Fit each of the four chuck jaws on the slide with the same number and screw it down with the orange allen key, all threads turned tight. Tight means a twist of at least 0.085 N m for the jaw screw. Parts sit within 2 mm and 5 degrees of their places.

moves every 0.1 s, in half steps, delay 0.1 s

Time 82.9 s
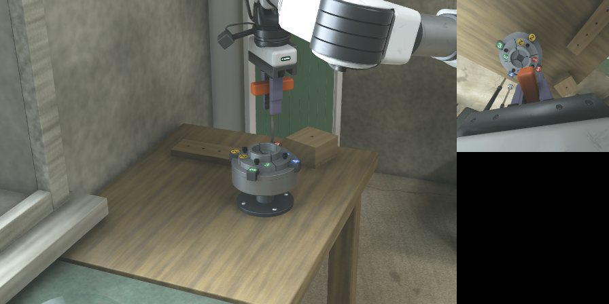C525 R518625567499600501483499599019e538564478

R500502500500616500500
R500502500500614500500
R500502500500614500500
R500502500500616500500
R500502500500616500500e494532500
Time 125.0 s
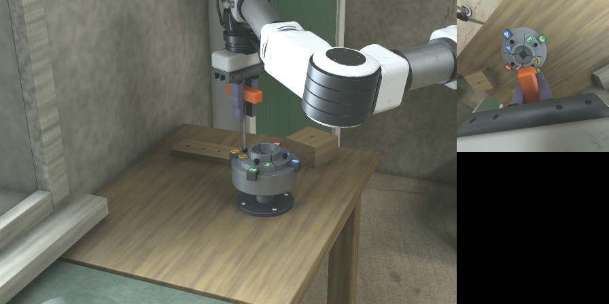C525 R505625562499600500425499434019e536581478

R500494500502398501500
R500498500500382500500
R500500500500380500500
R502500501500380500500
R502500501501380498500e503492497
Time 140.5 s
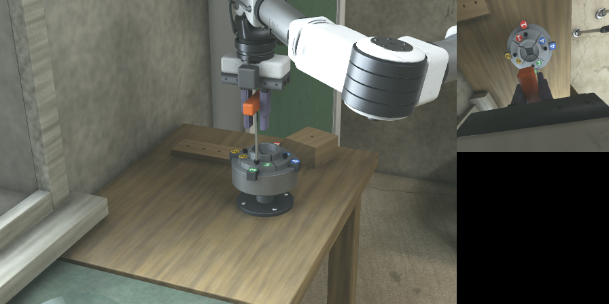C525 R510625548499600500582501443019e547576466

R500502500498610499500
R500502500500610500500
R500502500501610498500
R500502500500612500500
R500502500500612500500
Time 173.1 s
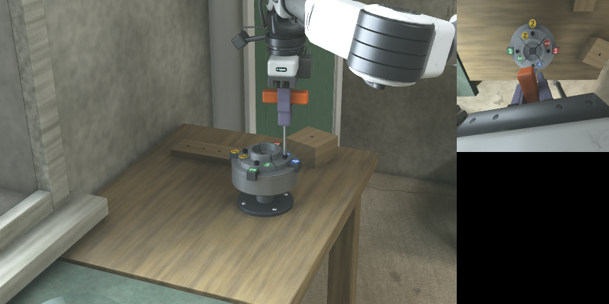C525 R523625554499600500540500592019e549567467

R502504501500620500500
R502502501500620500500
R500502500500620500500
R500502500501620498500
R500502500500618500500e496532499
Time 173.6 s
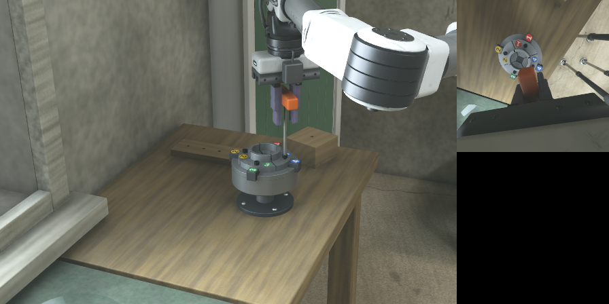C525 R523625554499600500600501505019e547574466

R502502501500618500500
R500502500498620499500
R500502500498620499500
R500502500500620500500
R500502500500620500500e501498498
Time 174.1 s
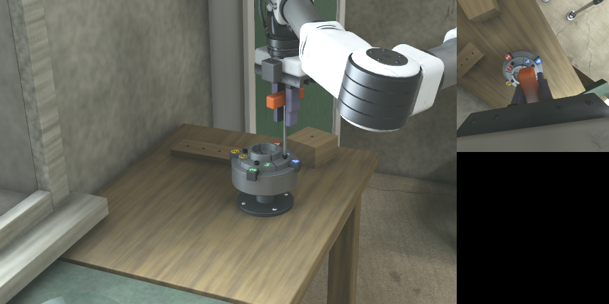C525 R523625554499600500549501413019e546580467

R500502500500618500500e503484500
R500502500500618500500
R500502500500620500500
R500502500500620500500
R500500500500610500500
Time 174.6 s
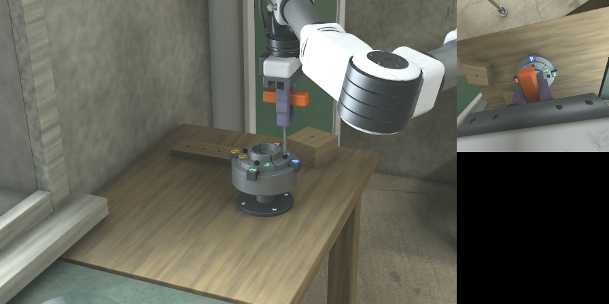C525 R523625553499600501444500417019e546581467

R500494500500558500500
R500488500500494500500
R500490500500436500500
R500494500500398500500
R500498500500382500500
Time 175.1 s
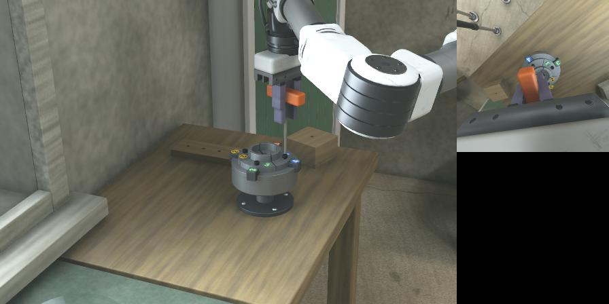C525 R523624553499600500439500421019e546579467

R500500500500380500500
R500500500500380500500e503480500
R499498502500380500500
R499500502500380500500
R500500500500380500500
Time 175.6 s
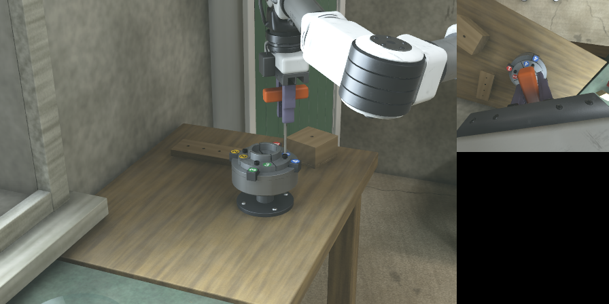C525 R523624554499600500544500410019e547572467

R500500500500380500500
R500498500502378501500
R500500500502378501500
R500500500500380500500e504482501
R500500500501380498500
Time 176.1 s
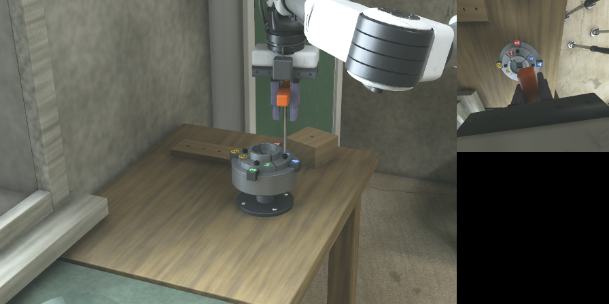C525 R523624554499600500600501501019e549564467

R500500500500380500500e506478502
R500498500500380500500
R500498500500380500500
R500500500500378500500
R500500500500378500500e504486501
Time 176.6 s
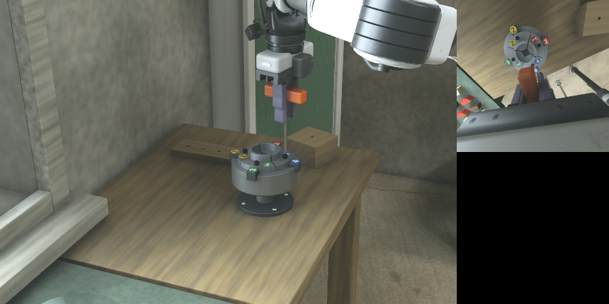C525 R523624554499600500543500590019e551555468

R500500500500380500500e500500500
R500500500500380500500e504488501
R501500498500380500500e500502500
R501500498500378500500e500502500
R498502499500378500500
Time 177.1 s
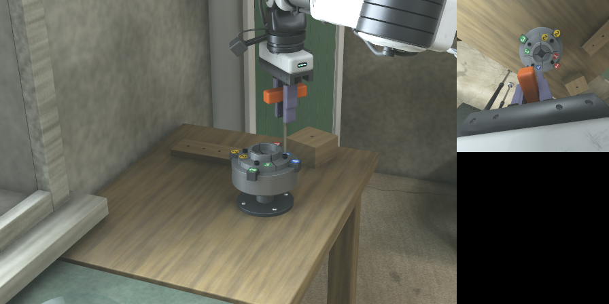C525 R523624554499600501437499578019e552555468

R500504500500388500500e500496503
R500502500500430500500e494518498
R500500500500474500500
hold
hold
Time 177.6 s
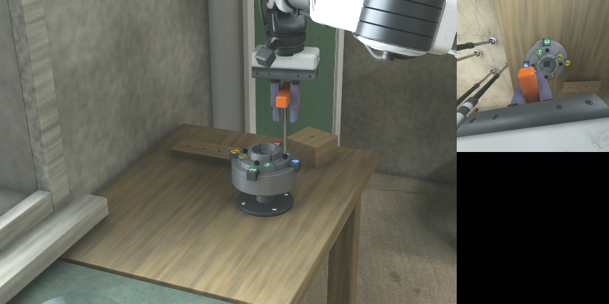C525 R523624553499600500403499523019e552555468

hold
hold
R500506500500516500500
R502508501500536500500
R500506503500570500500
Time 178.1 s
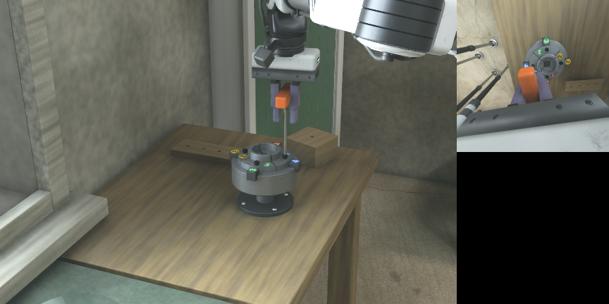C525 R523625554499600500407499536019e551556468

R499502502500602500500e490538496
R499502502500618500500
R500502500501620498500
R500502500501620498500
R502502501501620498500
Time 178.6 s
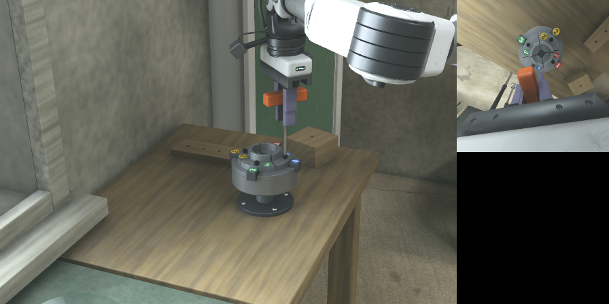C525 R523625554499600500483500599019e549565467

R502502501500620500500
R502502501500620500500
R500502500501620498500e494538498
R499504502501620498500
R500504503501620498500
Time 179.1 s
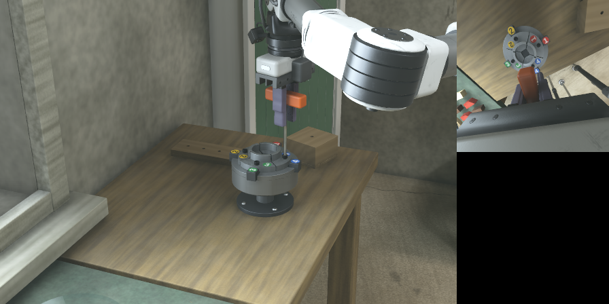C525 R523626554499600500581501559019e547574467

R502502501501622498500
R502502501501622498500
R502502501500620500500
R502502501500620500500e496528502
R502502501501620498500
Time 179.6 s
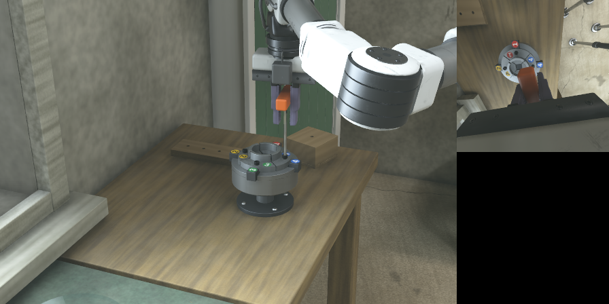C525 R523626554498600500588501453019e546580467

R500502500501620498500e503492500
R502502501500620500500
R502502501500620500500
R500502500498622499500
R500502500500622497500e500498500
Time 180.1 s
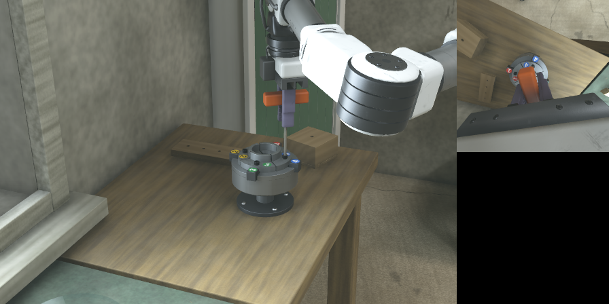C525 R523626554499600500496500400019e546581467

R500502500500620500500e504480498
R500502500500620500500
R500500500500610500500
R499494502500558500500
R499488502500494500500
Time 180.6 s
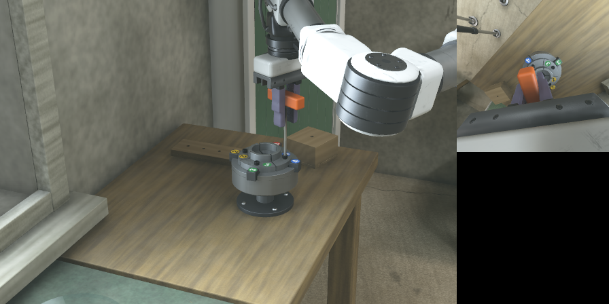C525 R523625553499600500418499443019e546580467

R502488501500436500500
R500494500502398501500
R500498500500382500500
R500500500501380498500
R500500500500380500500
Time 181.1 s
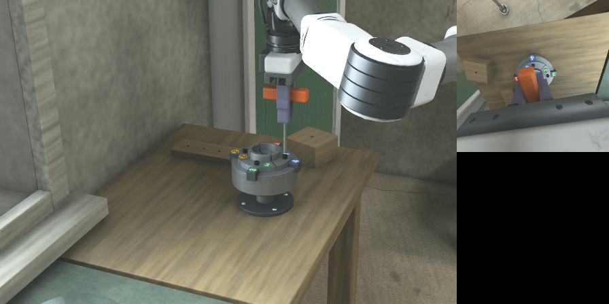C525 R523624554499600500490500400019e547574467

R500500500500380500500
R500500500500380500500
R500500500500380500500
R500498500500380500500
R500500500500378500500e506478500
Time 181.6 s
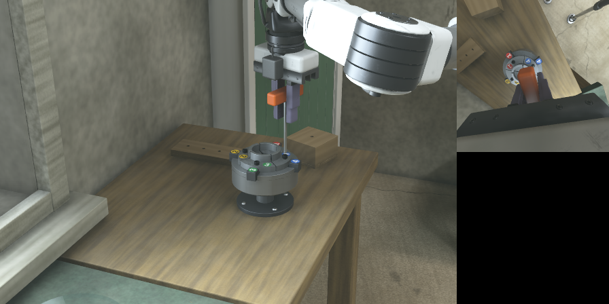C525 R523624554499600500585501447019e549565467

R500500500502378501500e504488501
R498500499502380501500
R500500500500380500500
R500500500500380500500
R500500500500380500500
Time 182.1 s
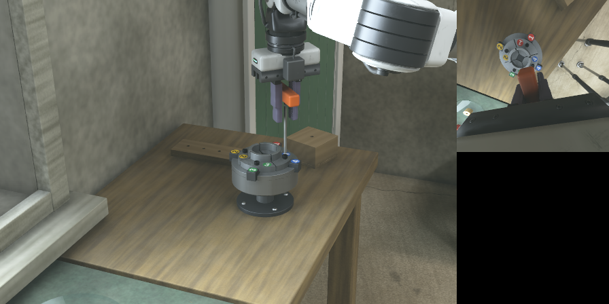C525 R523624554499600500584501554019e551558468

R500498500500378500500e507476504
R500498500500378500500e500500500
R500500500500380500500e500498500
R500500500500380500500e502492501
R500500500500380500500e498504499
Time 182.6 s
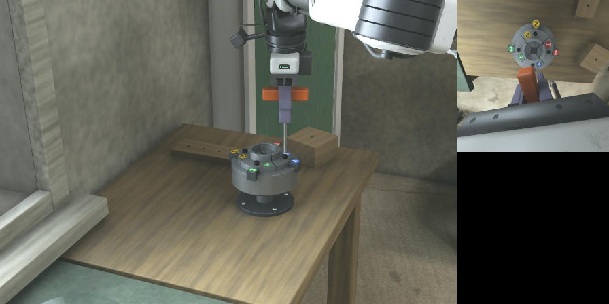C525 R523624554499600500489500599019e552554468

R500500500500380500500e498508499
R500500500500380500500e502496501
R500502500500378500500e498504499
R500504500500390500500
R500508500500444500500e499500502
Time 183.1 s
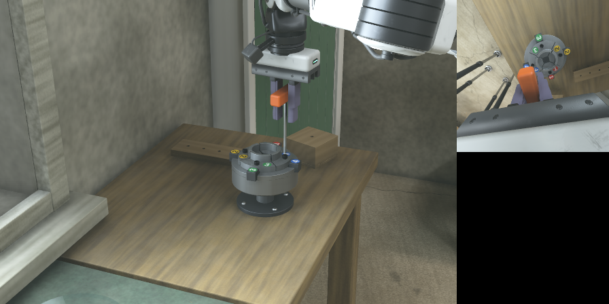C525 R523624554499600501407499536019e552555468

R500508500500508500500e496514499
R500506500500566500500
R500502500500602500500
R500502500500618500500
R500502500500620500500
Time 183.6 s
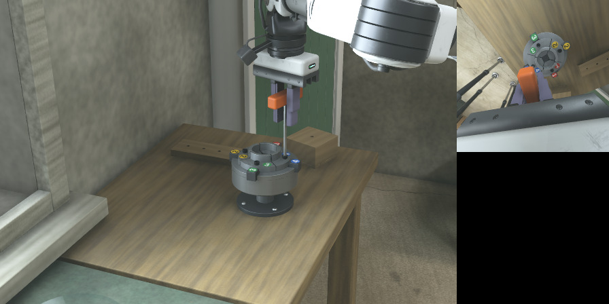C525 R523625554499600500442500582019e550561467

R500502500501620498500
R499502502501620498500e496520499
R500502503500620500500
R502502501500622500500
R502502501501622498500
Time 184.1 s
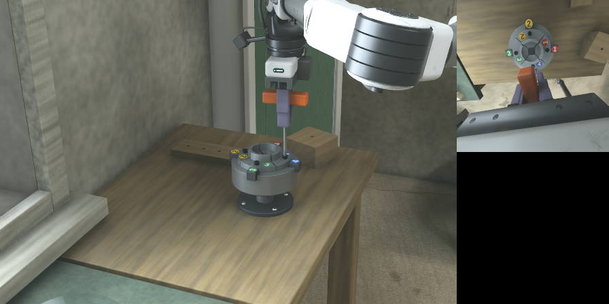C525 R523626554499600499548501588019e548567467

R500502500501620498500
R502502501501620498500
R502502501501620498500
R502502501501620498500e494534500
R502502501501620498500
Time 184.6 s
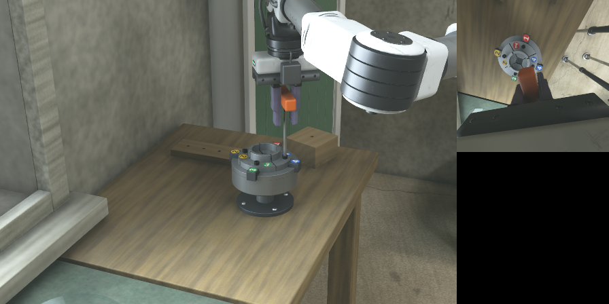C525 R523626554499600500600501495019e547575467

R502502501500620500500
R502502501500620500500
R502502501501622498500
R499502502500622497500
R502502501498620499500e500498497
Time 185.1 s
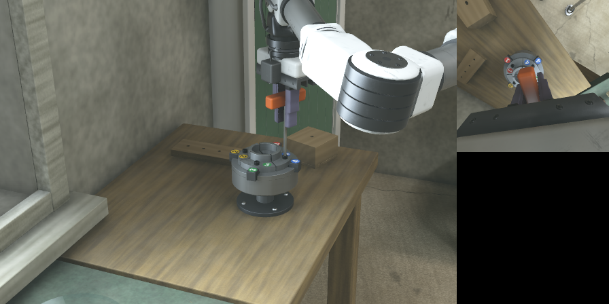C525 R523626554499600500539500408019e546580467

R502502501500620500500e504488495
R500502500501620498500
R500502500501620498500
R500502500500620500500
R502502501500612500500
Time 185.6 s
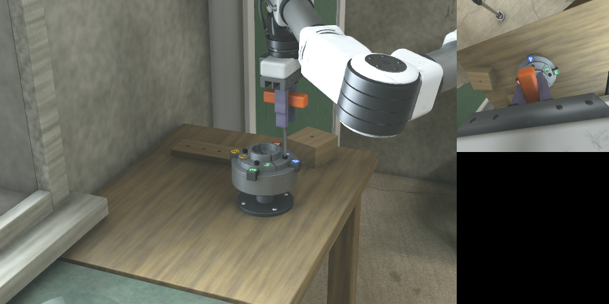C525 R523626553499600500435499424019e546581467

R499502502500572500500
hold
hold
hold
R500496500500504500500
R500490500500498500500
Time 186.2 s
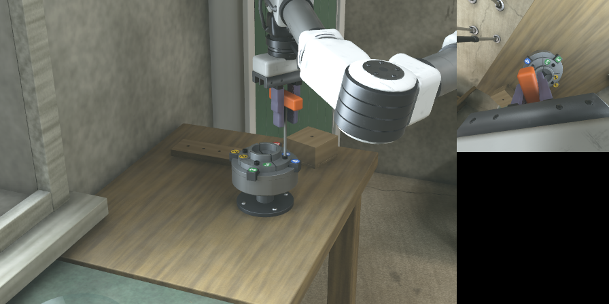C525 R523626553499600500414499449019e546583467

R500488500501456498500
R500492500503412500500
R500498500500390500500
R500500500500386500500
R500500500500386500500
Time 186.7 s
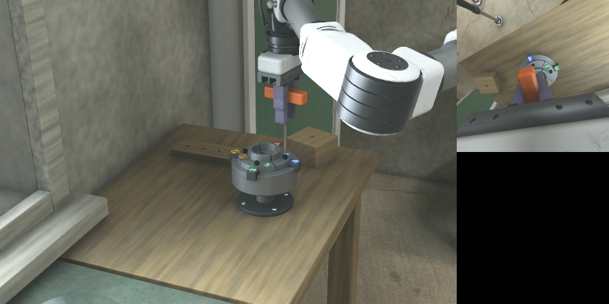C525 R523624554499600500461500408019e547577467

R500498500500388500500
R500500500500388500500e503480500
R500500500500386500500
R500500500500386500500
R500500500500386500500
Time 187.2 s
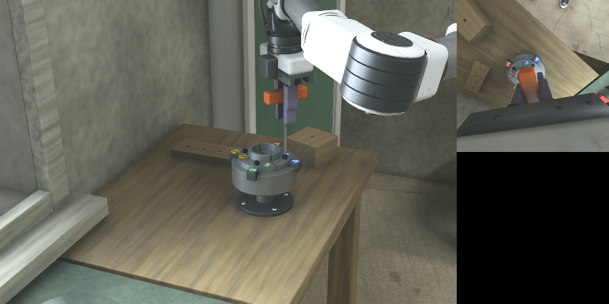C525 R523624554499600500560501420019e548571467

R500500500501386498500
R500500500500386500500
R498500499500386500500
R500498500502386501500
R500498500500386500500
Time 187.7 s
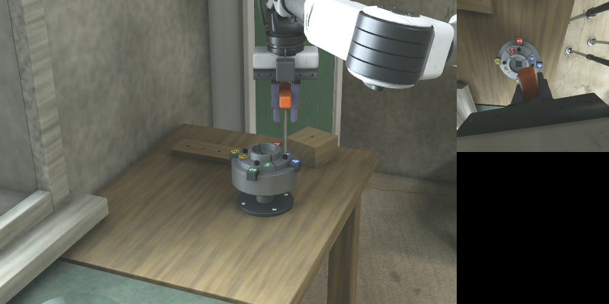C525 R523624554499600500599501514019e550562467

R500500500500386500500
R499500502500386500500
R500500500500386500500e509472505
R500500500500386500500e500502500
R500500500500386500500e500504497
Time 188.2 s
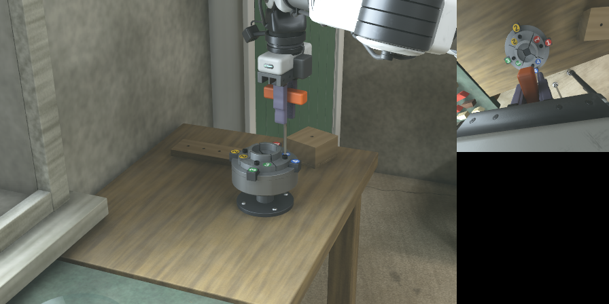C525 R523624554499600500537500593019e551556468

R500500500500386500500e503488503
R501500498500386500500e501502498
R501500498500386500500
R498500499500386500500e500502500
R500500500498386499500e496508499
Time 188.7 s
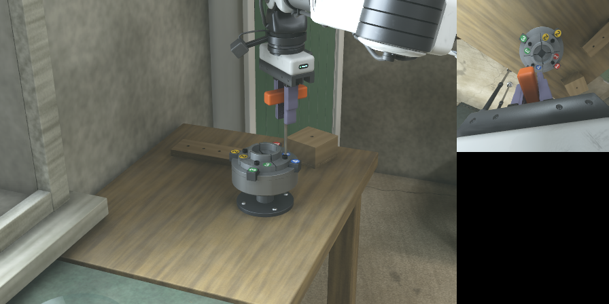C525 R523624553499600501437499578019e552555468

R500504500500396500500
R500508500500448500500
R500508500500510500500
R500504500500564500500
R500502500500596500500
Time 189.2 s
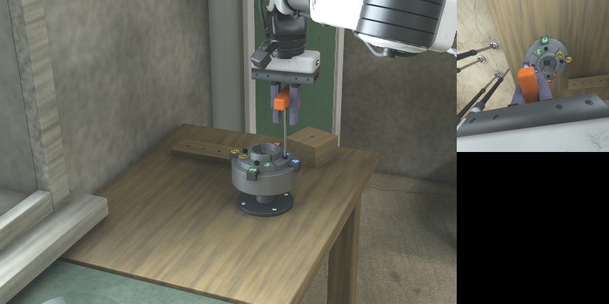C525 R523625554499600500410499544019e551556468

R500502500500610500500e490540494
R500502500500614500500
R500502500500614500500
R500502500500612500500e497518497
R500502500500612500500
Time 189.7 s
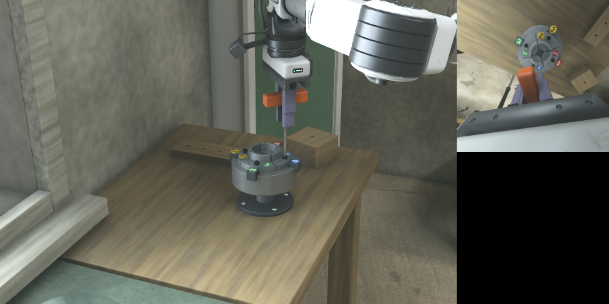C525 R523626554499600500491500600019e549564467

R500502500500612500500
R500502500500614500500
R500504500500614500500
R500502500498612499500
R502502501498612499500
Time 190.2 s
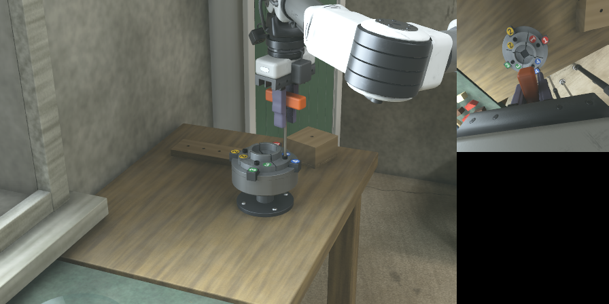C525 R523626554499600501582501558019e548571466

R500502500500614500500
R500502500501614498500
R500502500500612500500
R502502501500612500500
R500502500500614500500
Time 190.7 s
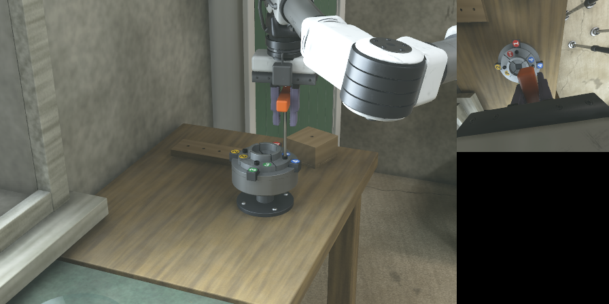C525 R523626554499600500591501458019e547576466

R500502500498614499500e494528500
R500502500500612500500
R500502500500612500500
R500502500500614500500e502486501
R500502500500614500500
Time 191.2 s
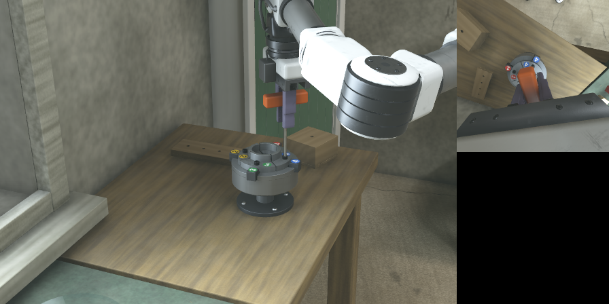C525 R523626553499600501509501400019e546580467

R500502500500612500500
R500502500500610500500
R500502500500606500500
R500502500500596500500
R500502500500572500500
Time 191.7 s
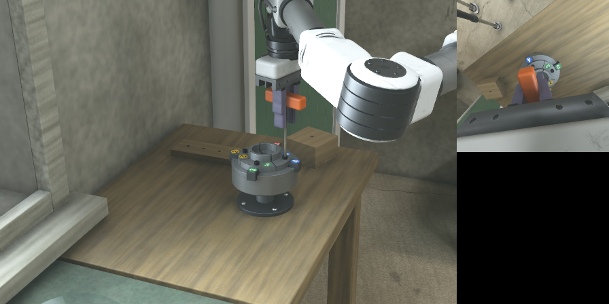C525 R523626553499600501421500439019e546583467

R500502500500546500500
R500502500500524500500
hold
hold
R500496500500504500500
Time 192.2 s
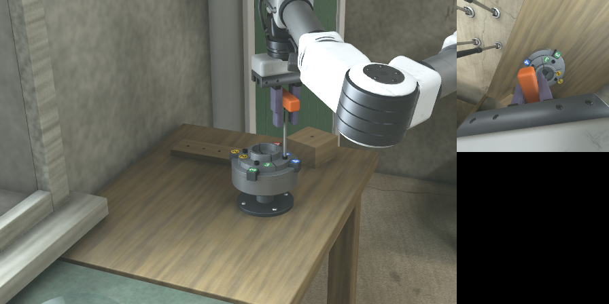C525 R523626553499600501406499465019e546584467

R500490500500500500500
R500486500500464500500
R500486500500420500500
R502494501500398500500
R500500500500394500500
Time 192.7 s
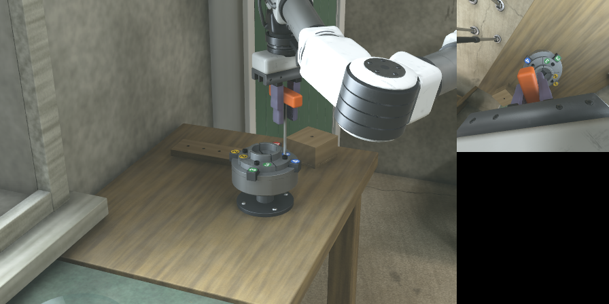C525 R523624553499600501425500433019e546580467

R500500500500394500500
R500500500500394500500
R502500501500394500500
R500500500500394500500
R500500500500396500500
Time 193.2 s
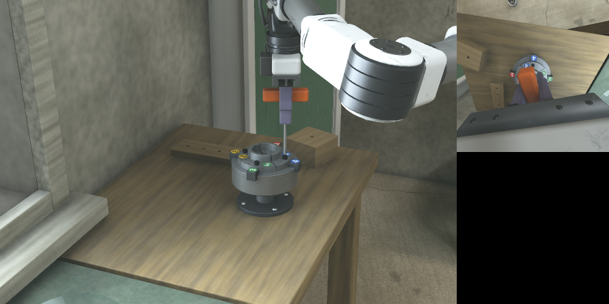C525 R523624554499600500514500401019e547573467

R500500500500396500500
R500502500500394500500
R500504500500402500500
R500506500502452501500
R500508500502510501500
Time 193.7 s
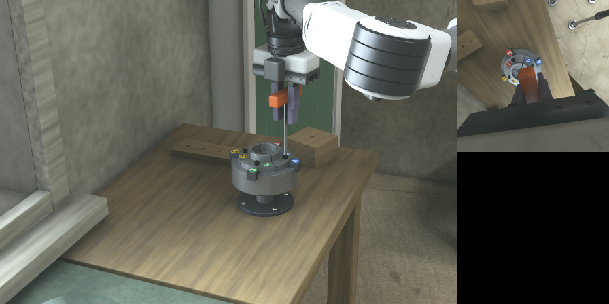C525 R523625554499600500586501450019e548568467

R500506500500546500500
R500502500498560499500
R500500500501566498500
R500502500501568498500
R500502500500568500500
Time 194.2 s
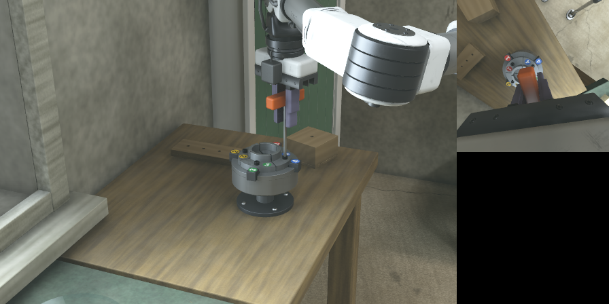C525 R523626554499600501556501417019e548572466

R500500500500482500500
hold
hold
hold
R500500500500496500500
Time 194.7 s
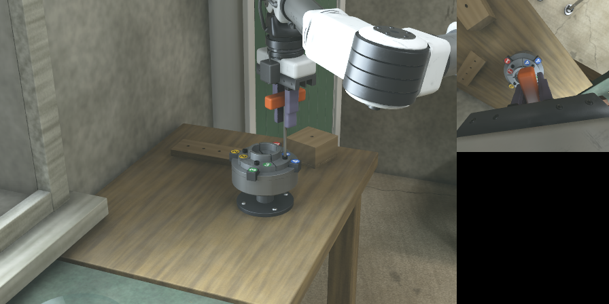C525 R523626554499600501557501418019e548571466

R500500500500498500500
R500502500500504500500
R500502500500514500500
R500502500500528500500
R500502500500532500500
R500502500499520502500
